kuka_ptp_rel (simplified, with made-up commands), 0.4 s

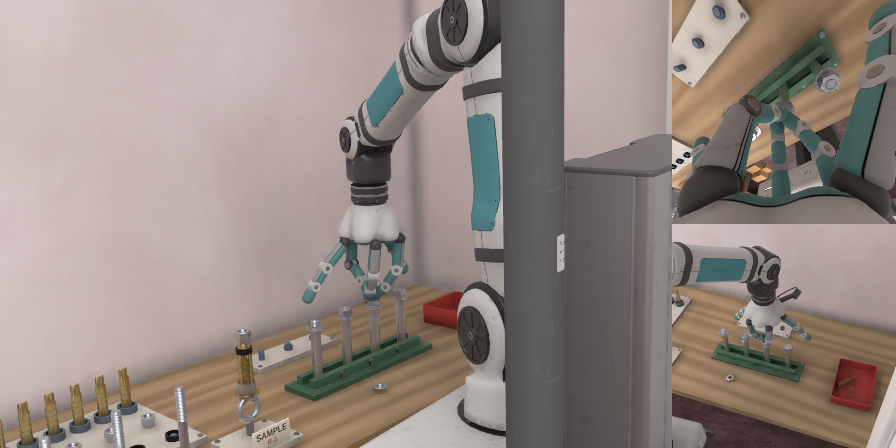R joints 28 1 119 0 60 159, 431 -191 941, 1 0 -100, -99 12 -1, 0, tips 0 -8 141, 109 -35 133, 2 3 143, -9 -2 142, -108 -35 133. Torso joints 538. Camera -417 850 1337, 65 -73 -20, -76 -65 -5

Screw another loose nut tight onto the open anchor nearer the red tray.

PTP_REL {A1 0.10, A2 0.19, A3 -0.07, A4 0.17, A5 -0.02, A6 -6.75}
GRIP(43.9)
SET_thumb({thumb_x 0.0, thumb_y -13.3, thumb_z 5.0})
SET_index({index_x 1.3, index_y -0.9, index_z -1.1})
SET_middle({middle_x 13.3, middle_y 18.5, middle_z 6.5})
SET_ring({ring_x -11.7, ring_y 20.9, ring_z 6.0})
SET_little({little_x -1.9, little_y -0.8, little_z -1.0})
